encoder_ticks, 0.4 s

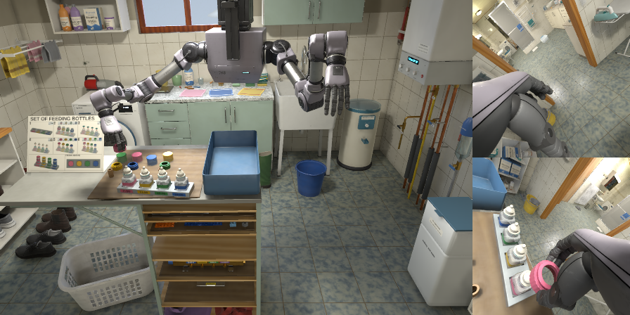R joints 14 53 97 77 -79 -36, 498 -465 224, 0 0 -100, 72 69 0, 47, tips 14 14 124, 23 77 126, 5 76 125, -12 43 56, -28 40 50. L joints 57 26 95 27 -114 3, 592 425 471, 0 0 -100, -100 0 0, 96, tips 15 12 123, 26 -105 124, 5 -106 125, -16 -106 122, -40 -102 103. Torso joints 788. Base. Camera 1714 310 851, -87 -17 -47, -18 98 -3
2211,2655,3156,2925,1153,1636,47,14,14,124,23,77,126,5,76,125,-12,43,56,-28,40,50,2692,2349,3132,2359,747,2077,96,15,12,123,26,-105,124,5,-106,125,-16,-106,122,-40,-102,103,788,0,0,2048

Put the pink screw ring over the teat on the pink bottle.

2386,2506,2955,2888,898,1268,33,16,37,120,22,66,123,5,64,122,-12,43,56,-28,40,50,2692,2350,3132,2361,747,2078,96,15,12,123,26,-105,124,5,-106,125,-16,-106,122,-40,-102,103,788,0,0,2048
